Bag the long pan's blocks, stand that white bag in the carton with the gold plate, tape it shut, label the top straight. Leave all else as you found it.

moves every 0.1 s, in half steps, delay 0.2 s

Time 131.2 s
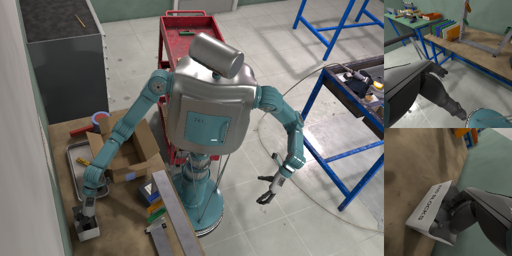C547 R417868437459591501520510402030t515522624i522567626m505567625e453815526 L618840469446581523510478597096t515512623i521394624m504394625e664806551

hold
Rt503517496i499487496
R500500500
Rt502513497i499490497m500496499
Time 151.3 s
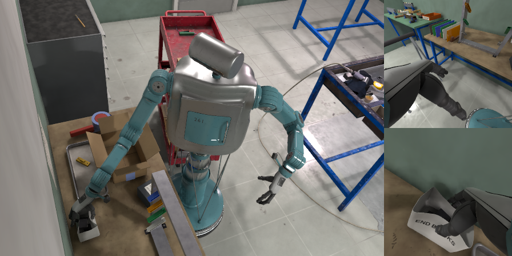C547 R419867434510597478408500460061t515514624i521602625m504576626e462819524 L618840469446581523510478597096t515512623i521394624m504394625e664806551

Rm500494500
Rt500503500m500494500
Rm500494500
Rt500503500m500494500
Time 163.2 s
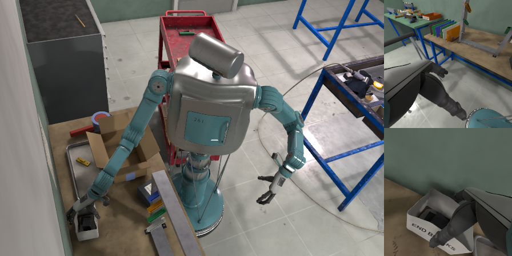C547 R419867434507597476403500474096t515488623i521605624m504606625e464820521 L618840469446581523510478597096t515512623i521394624m504394625e664806551

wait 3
Rt500502501i500498501m500499501
Rt499516502i501492502m500485501
Rt498527503i501485503m500485501
Rt497528503i503485503m499488502
Rt499528499i503485502m500485499
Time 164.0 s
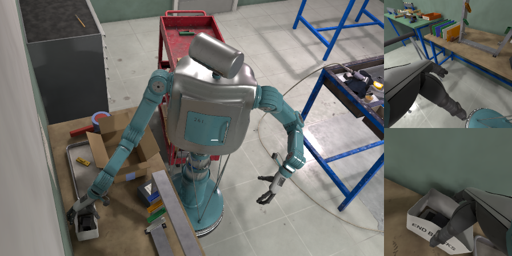C547 R419867434507597476403500474086t515497625i521600626m504597626e464820521 L618840469446581523510478597096t515512623i521394624m504394625e664806551

Rt502528496i501485500m500485498
Rt504527495i500485500m500485498
Rt505524493i499485499m500486497
Rt504521493i499485498m501486496
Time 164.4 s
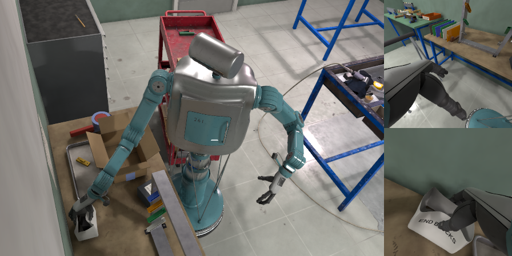C547 R419867434507597476403500474038t513529625i524582628m504581625e464820521 L618840469446581523510478597096t515512623i521394624m504394625e664806551

Ri498485497m501487495
Ri498486496m501487494
Rt501505497i498486495m500488493
Ri499486495m500488493
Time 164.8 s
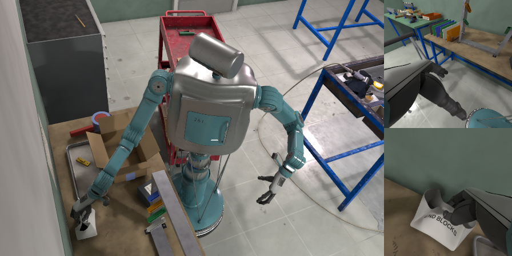C547 R419867434507597476403500474000t518553619i523565626m504565621e464820521 L618840469446581523510478597096t515512623i521394624m504394625e664806551

Ri499486495m500488493
Ri499486495m501489493
Rm501489493
Ri498486495m501490493
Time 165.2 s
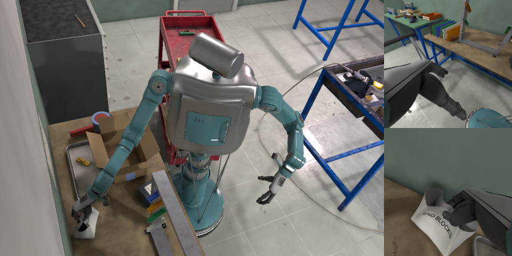C547 R419867434507597476403500474000t519551619i523562626m504556617e464820521 L618840469446581523510478597096t515512623i521394624m504394625e664806551

Rm501490494
Rm502490494
Rm502490493
Ri499486495
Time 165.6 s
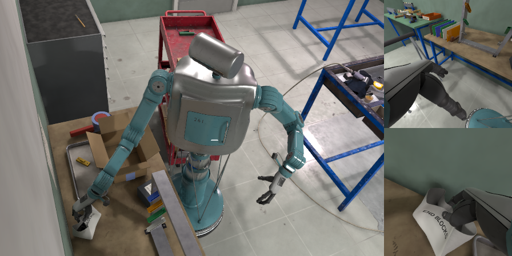C547 R419867434507597476403500474000t519549620i522561625m504550614e464820521 L618840469446581523510478597096t515512623i521394624m504394625e664806551

Rm501490493
hold
hold
R500492500i498486495m501490492
